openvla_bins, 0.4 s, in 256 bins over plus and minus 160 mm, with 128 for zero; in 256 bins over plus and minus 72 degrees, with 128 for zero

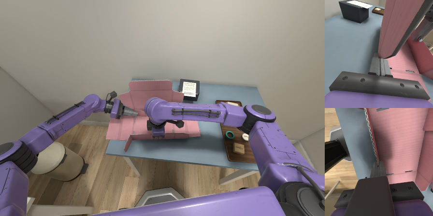R -18 127 632, -1 58 81, -4 -81 58, 3. L -147 26 728, 90 23 36, 4 80 -60, 6. Base. Head -8 53. Camera 634, 0 -60 -80

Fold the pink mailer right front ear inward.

144 128 128 129 131 126 98 126 129 127 128 128 129 0 128 128 128 128 128
